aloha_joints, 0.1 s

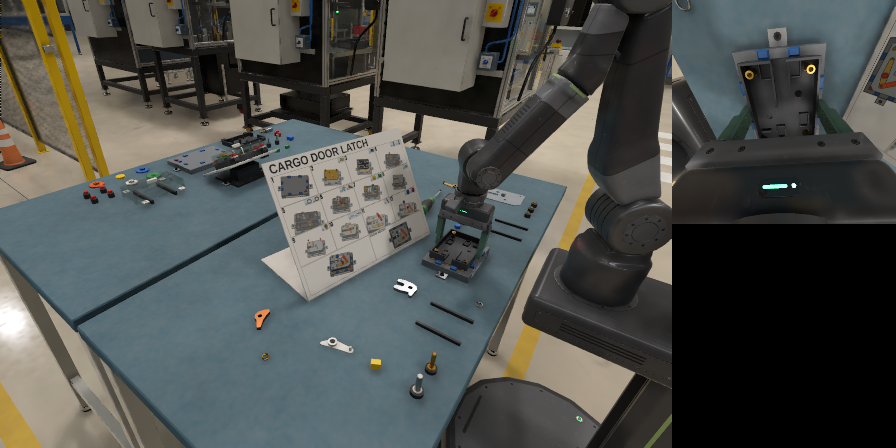R joints -30 26 121 0 33 -60, 351 95 41, 0 0 -100, 100 1 0, 91. Torso joints 487. Base. Camera 141 887 553, 51 -69 -52, -80 -60 2
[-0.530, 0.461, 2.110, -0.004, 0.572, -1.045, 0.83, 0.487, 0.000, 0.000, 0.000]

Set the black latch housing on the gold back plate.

[-0.530, 0.461, 2.112, -0.005, 0.571, -1.044, 0.96, 0.487, 0.000, 0.000, 0.000]
